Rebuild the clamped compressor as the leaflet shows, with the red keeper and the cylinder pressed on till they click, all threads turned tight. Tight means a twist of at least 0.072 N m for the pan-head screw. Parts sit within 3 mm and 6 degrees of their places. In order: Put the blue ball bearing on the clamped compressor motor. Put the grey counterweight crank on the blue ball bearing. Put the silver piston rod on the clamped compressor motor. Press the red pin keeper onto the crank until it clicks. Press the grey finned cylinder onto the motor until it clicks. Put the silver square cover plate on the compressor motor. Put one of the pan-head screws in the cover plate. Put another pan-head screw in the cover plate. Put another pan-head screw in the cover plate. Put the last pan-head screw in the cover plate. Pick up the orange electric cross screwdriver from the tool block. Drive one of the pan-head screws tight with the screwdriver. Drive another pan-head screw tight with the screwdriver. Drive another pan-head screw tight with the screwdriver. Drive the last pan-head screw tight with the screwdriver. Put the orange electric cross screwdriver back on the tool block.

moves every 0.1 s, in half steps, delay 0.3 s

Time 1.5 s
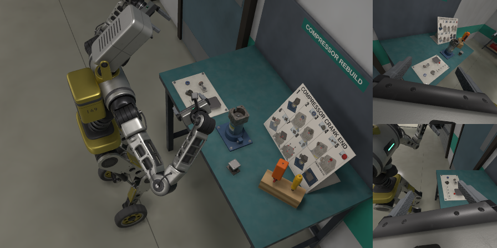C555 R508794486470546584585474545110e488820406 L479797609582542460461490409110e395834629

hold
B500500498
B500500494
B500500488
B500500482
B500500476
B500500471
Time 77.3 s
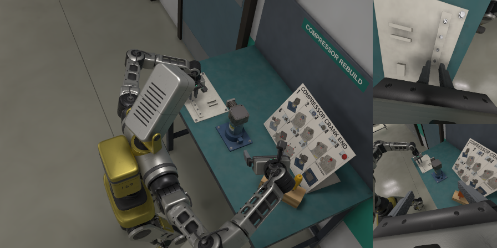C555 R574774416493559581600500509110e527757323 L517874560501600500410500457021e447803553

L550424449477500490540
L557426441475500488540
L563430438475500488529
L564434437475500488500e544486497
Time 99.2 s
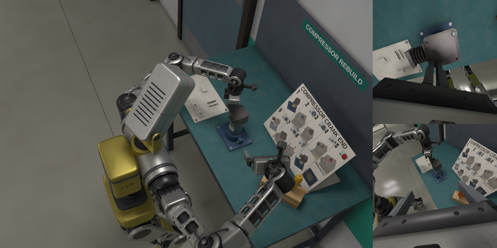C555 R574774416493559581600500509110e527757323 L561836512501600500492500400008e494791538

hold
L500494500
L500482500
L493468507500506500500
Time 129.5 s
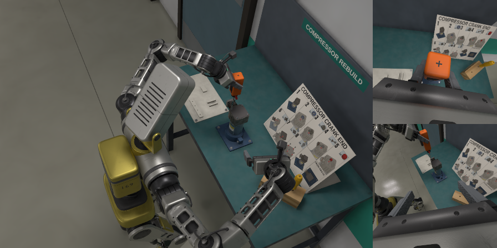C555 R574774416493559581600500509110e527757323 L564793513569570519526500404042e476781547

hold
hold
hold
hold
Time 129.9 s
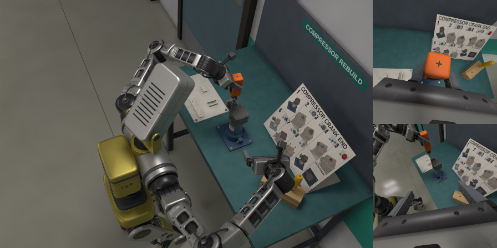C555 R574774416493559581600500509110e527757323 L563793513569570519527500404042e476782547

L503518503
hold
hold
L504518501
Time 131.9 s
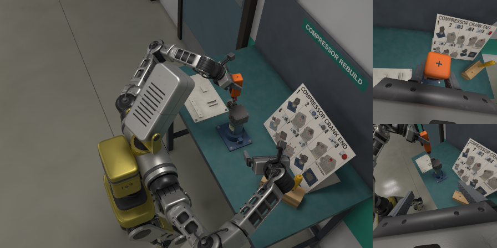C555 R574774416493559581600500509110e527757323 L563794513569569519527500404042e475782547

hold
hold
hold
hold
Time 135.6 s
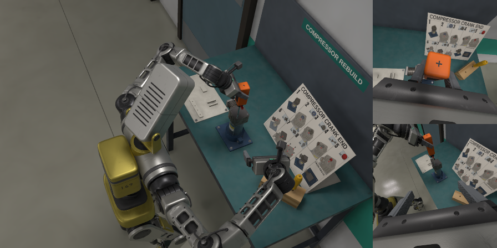C555 R574774416493559581600500509110e527757323 L569793500569570519527500404042e487780541

hold
hold
L503522503
hold
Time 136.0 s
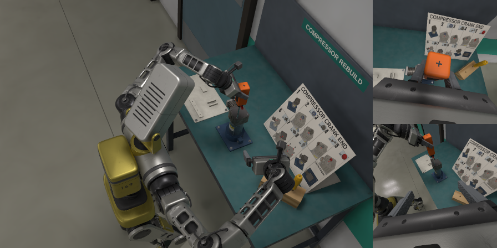C555 R574774416493559581600500509110e527757323 L569793500569570519527500404042e487780541

hold
L504522501
hold
L504522501
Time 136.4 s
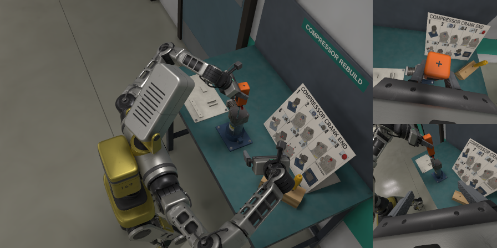C555 R574774416493559581600500509110e527757323 L569794500569569519527500404042e487780541

hold
L503522503
hold
L504522501e499502501
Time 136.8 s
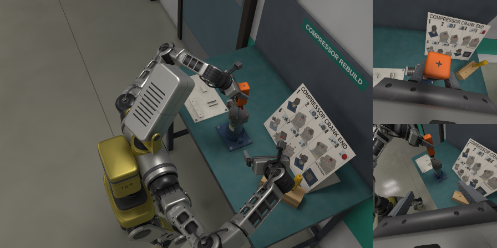C555 R574774416493559581600500509110e527757323 L569794500569570519527500404042e487780541

L504522501e499502501
Le497504503
hold
hold
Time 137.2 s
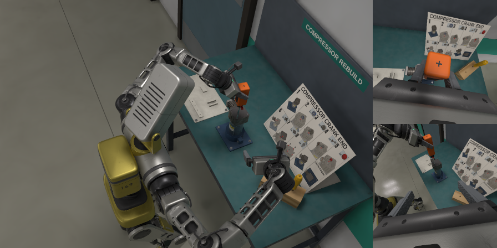C555 R574774416493559581600500509110e527757323 L569794500569570519527500404042e486780541

hold
hold
hold
hold
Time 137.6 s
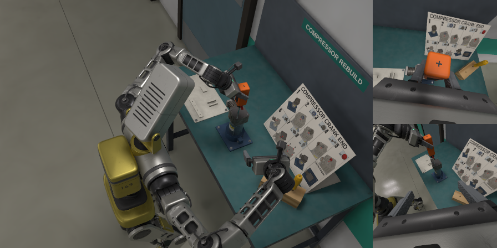C555 R574774416493559581600500509110e527757323 L569794500569570519527500404042e486779541

hold
hold
hold
hold
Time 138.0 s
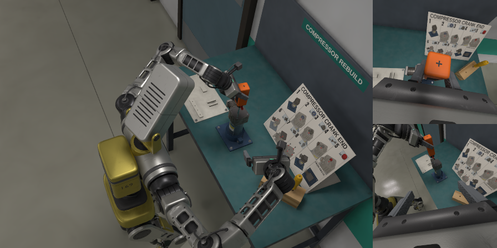C555 R574774416493559581600500509110e527757323 L569795500569570519527500404042e486779541

hold
hold
hold
hold
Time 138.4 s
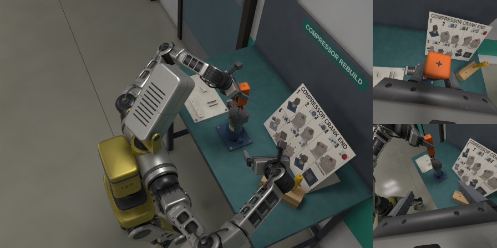C555 R574774416493559581600500509110e527757323 L569795501569570520529499404042e486779541

L503510500501502501500
L503500500501498501500
L503488500
L502478504
L508474527
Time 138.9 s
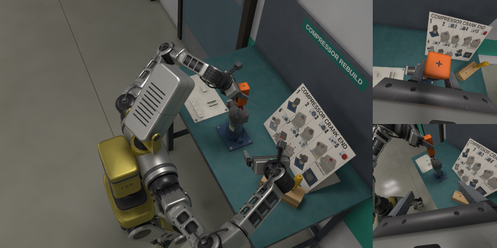C555 R574774416493559581600500509110e527757323 L569795501569570520529499404042e487779541

L516488550500502500500
L524496566500504500500
L525498567
L519496553501502499500
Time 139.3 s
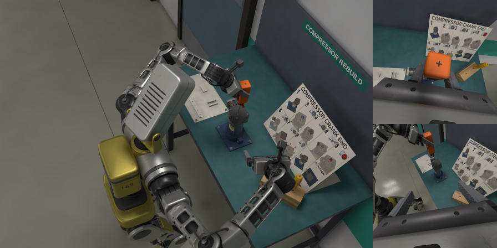C555 R574774416493559581600500509110e527757323 L570792502568570521529500404042e487778541

L514496538
L508498518
L500498506500500500500
L499498499
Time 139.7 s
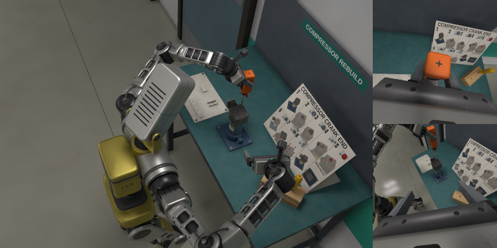C555 R574774416493559581600500509110e527757323 L575791517568570520527500404042e483780544

hold
hold
hold
L499504499
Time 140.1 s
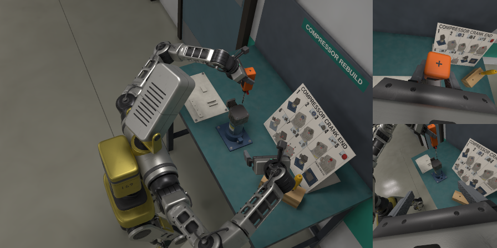C555 R574774416493559581600500509110e527757323 L576791519568570519527500404042e483781544

L499510499
L499514499
L499514499
L500514500
L500516500
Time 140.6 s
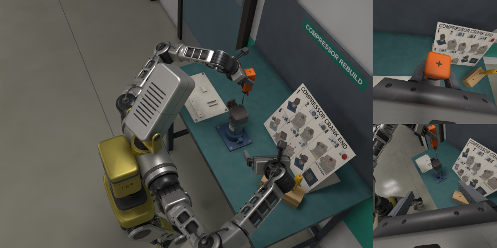C555 R574774416493559581600500509110e527757323 L576792519568570520527500404042e483781544

L501518501
hold
hold
L503520503
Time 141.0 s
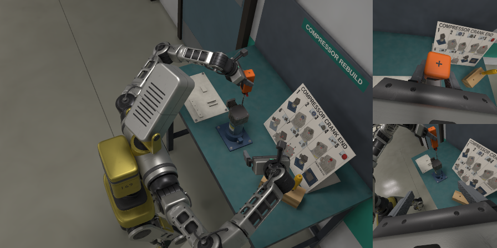C555 R574774416493559581600500509110e527757323 L576793518569569520527500404042e482782544

hold
hold
hold
L504520501
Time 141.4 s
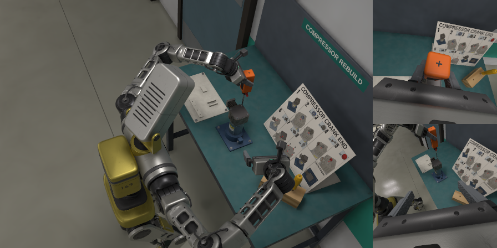C555 R574774416493559581600500509110e527757323 L576793519569569520527500404042e482783545

hold
hold
L503520503
hold
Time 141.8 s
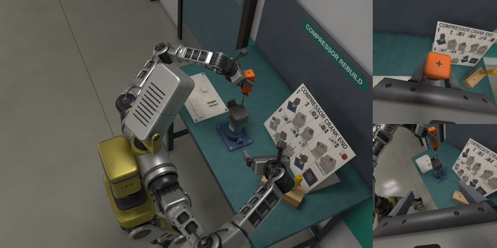C555 R574774416493559581600500509110e527757323 L576794519569569520527500404042e482783545

L503520503
L504522501
hold
hold
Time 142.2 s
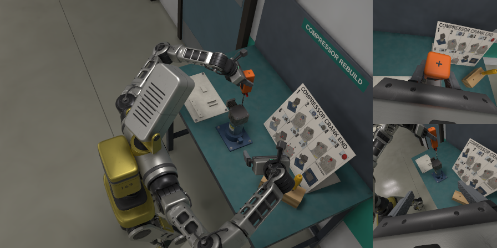C555 R574774416493559581600500509110e527757323 L576794519569569520527500404042e482783545

hold
L503522503
hold
hold
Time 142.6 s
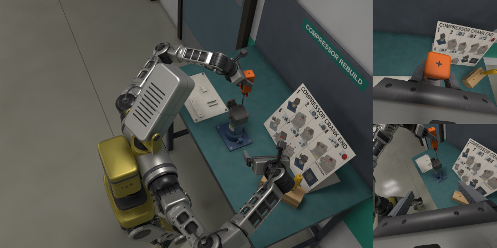C555 R574774416493559581600500509110e527757323 L576794519569569520527500404042e482783545

L504522501
hold
hold
hold
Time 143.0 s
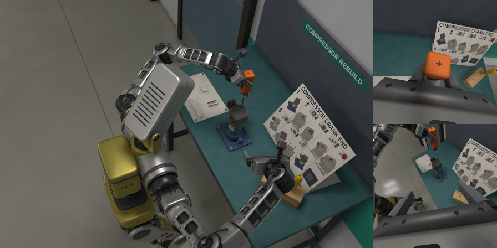C555 R574774416493559581600500509110e527757323 L576794519569569520527500404042e482783545

hold
hold
hold
hold
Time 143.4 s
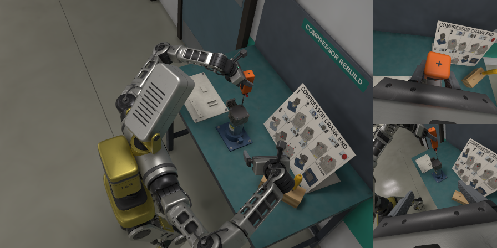C555 R574774416493559581600500509110e527757323 L576794519569569520527500404042e482783545

hold
hold
hold
hold
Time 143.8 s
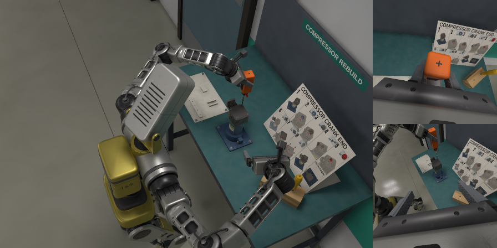C555 R574774416493559581600500509110e527757323 L576795519569569520528500404042e482783545

hold
hold
hold
hold
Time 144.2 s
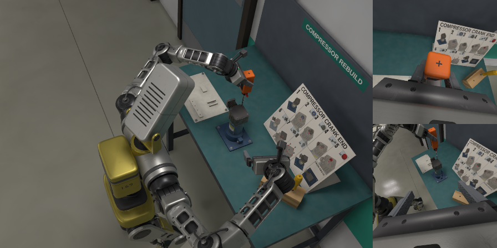C555 R574774416493559581600500509110e527757323 L576795519569569520529499404042e482783545

L503508500500502503500
L503498500500498503500
L503486500
L501472496
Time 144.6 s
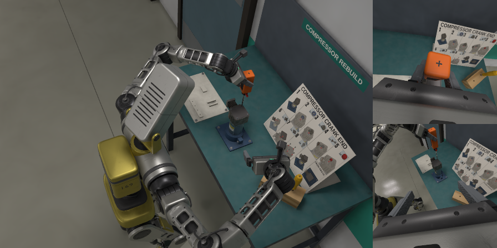C555 R574774416493559581600500509110e527757323 L576795519569569521529499404042e482783545

L505452480
L515452460501504499500
L529470434501514499500
L538492412500522500500
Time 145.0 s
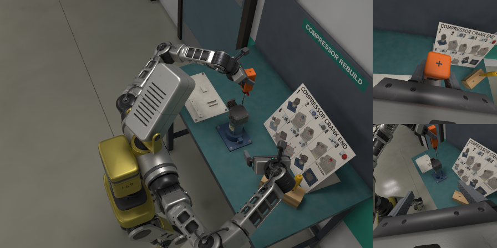C555 R574774416493559581600500509110e527757323 L577791518568570521530500405042e484781543

L542510405500526500500
L540520406500528500500e543502466
L539528408501530499500e538506467
L538530409501530499500
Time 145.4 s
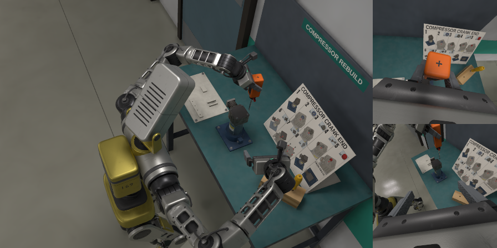C555 R574774416493559581600500509110e527757323 L584786503570570513519500402042e492777537

L538534409500528500500
L538536409500528500500
L536540411500528500500
L533542414500528500500
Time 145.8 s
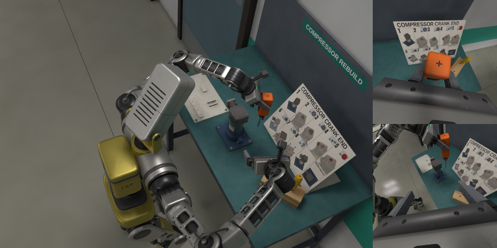C555 R574774416493559581600500509110e527757323 L593793482571570498496501400042e501779529

L533544414501528499500
L532546415501530499500
L534548417499530499500
L532550418499528499500
